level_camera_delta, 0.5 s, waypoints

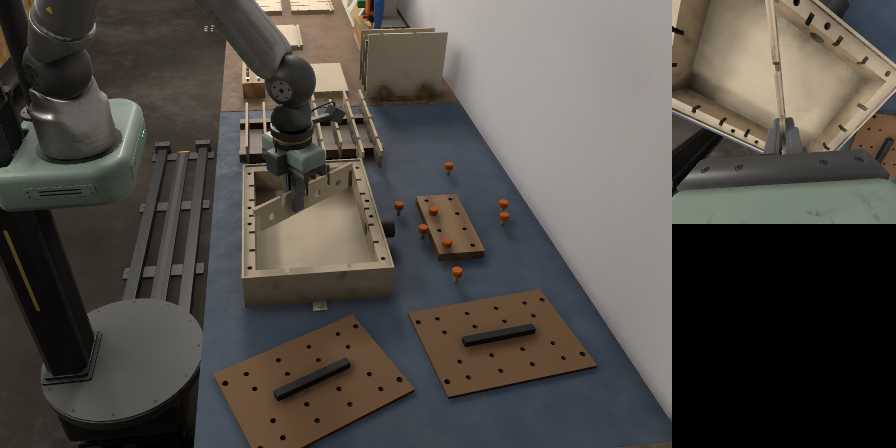R -65 584 831, 0 100 0, 68 0 -73, 5. Base. Camera 1458, 1 60 80, 100 -1 0

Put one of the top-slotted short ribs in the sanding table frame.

R503506495500541500495 B500500500
